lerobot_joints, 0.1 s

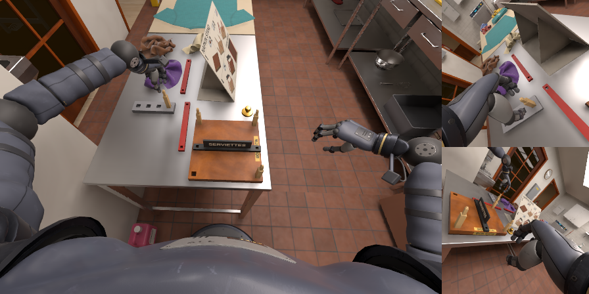R joints -7 36 18 110 88 -72 -55, 449 -298 173, 25 33 -91, 55 73 42, 34, tips 15 22 125, 24 71 126, 6 72 125, -10 40 66, -21 39 60. L joints 67 46 -74 77 56 -54 34, 678 302 167, -1 -1 -100, -100 2 1, 39, tips 15 -20 124, 24 -73 125, 6 -74 125, -10 -41 66, -22 -40 59. Torso joints 800. Base. Head 5 60. Camera 117 6 674, 50 4 -87, 9 -100 0
{"right_j1.pos": -6.8, "right_j2.pos": 36.0, "right_j3.pos": 18.0, "right_j4.pos": 109.9, "right_j5.pos": 88.5, "right_j6.pos": -71.6, "right_j7.pos": -54.6, "right_grip.pos": 36, "right_thumb_x.pos": 14.8, "right_thumb_y.pos": 22.1, "right_thumb_z.pos": 124.5, "right_index_x.pos": 23.9, "right_index_y.pos": 71.3, "right_index_z.pos": 125.7, "right_middle_x.pos": 6.4, "right_middle_y.pos": 71.6, "right_middle_z.pos": 125.0, "right_ring_x.pos": -10.0, "right_ring_y.pos": 40.2, "right_ring_z.pos": 65.9, "right_little_x.pos": -21.2, "right_little_y.pos": 38.6, "right_little_z.pos": 59.6, "left_j1.pos": 67.4, "left_j2.pos": 46.4, "left_j3.pos": -74.2, "left_j4.pos": 76.6, "left_j5.pos": 55.7, "left_j6.pos": -53.6, "left_j7.pos": 34.5, "left_grip.pos": 40, "left_thumb_x.pos": 15.3, "left_thumb_y.pos": -19.9, "left_thumb_z.pos": 123.8, "left_index_x.pos": 23.7, "left_index_y.pos": -73.4, "left_index_z.pos": 125.0, "left_middle_x.pos": 6.0, "left_middle_y.pos": -73.9, "left_middle_z.pos": 125.1, "left_ring_x.pos": -10.1, "left_ring_y.pos": -40.6, "left_ring_z.pos": 66.1, "left_little_x.pos": -21.7, "left_little_y.pos": -39.5, "left_little_z.pos": 59.2, "t1.pos": 799.7, "forward.pos": 0.0, "left.pos": 0.0, "turn_left.pos": 0.0, "pan.pos": 5.0, "tilt.pos": 60.0}

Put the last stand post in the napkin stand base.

{"right_j1.pos": -6.9, "right_j2.pos": 36.0, "right_j3.pos": 18.1, "right_j4.pos": 110.0, "right_j5.pos": 88.5, "right_j6.pos": -71.6, "right_j7.pos": -54.6, "right_grip.pos": 36, "right_thumb_x.pos": 14.7, "right_thumb_y.pos": 22.2, "right_thumb_z.pos": 124.5, "right_index_x.pos": 23.9, "right_index_y.pos": 72.1, "right_index_z.pos": 125.3, "right_middle_x.pos": 6.4, "right_middle_y.pos": 71.6, "right_middle_z.pos": 125.0, "right_ring_x.pos": -10.0, "right_ring_y.pos": 40.3, "right_ring_z.pos": 65.2, "right_little_x.pos": -21.0, "right_little_y.pos": 38.7, "right_little_z.pos": 59.6, "left_j1.pos": 65.7, "left_j2.pos": 44.1, "left_j3.pos": -74.1, "left_j4.pos": 71.3, "left_j5.pos": 55.4, "left_j6.pos": -50.3, "left_j7.pos": 32.4, "left_grip.pos": 41, "left_thumb_x.pos": 15.4, "left_thumb_y.pos": -19.7, "left_thumb_z.pos": 123.8, "left_index_x.pos": 23.7, "left_index_y.pos": -73.4, "left_index_z.pos": 125.0, "left_middle_x.pos": 5.9, "left_middle_y.pos": -73.9, "left_middle_z.pos": 125.1, "left_ring_x.pos": -10.1, "left_ring_y.pos": -40.6, "left_ring_z.pos": 66.1, "left_little_x.pos": -21.8, "left_little_y.pos": -39.7, "left_little_z.pos": 58.6, "t1.pos": 799.7, "forward.pos": 0.0, "left.pos": 0.0, "turn_left.pos": 0.0, "pan.pos": 5.1, "tilt.pos": 60.0}
